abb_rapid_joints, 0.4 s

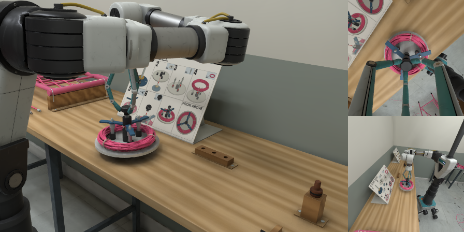R joints 89 33 -83 105 -92 96 73, 454 -36 153, 0 0 -100, -100 2 0, 30, tips 0 -20 199, 18 11 199, -21 10 200. Torso joints 340. Camera -394 -666 522, 83 44 -35, 48 -88 2
MoveAbsJ [88.9,32.6,-82.8,105.2,-92.0,95.7,73.2], vmax, fine, tool0;
g_MoveTo 30.2;
Set_thumb [0.0,-19.9,198.6];
Set_index [18.5,11.3,199.4];
Set_middle [-20.5,10.2,199.6];
Set_torso [340.2];

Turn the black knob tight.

MoveAbsJ [88.0,32.6,-81.7,105.7,-92.6,96.7,136.1], vmax, fine, tool0;
g_MoveTo 15.2;
Set_thumb [0.0,-9.3,195.6];
Set_index [2.2,4.4,194.3];
Set_middle [-3.2,2.7,194.3];
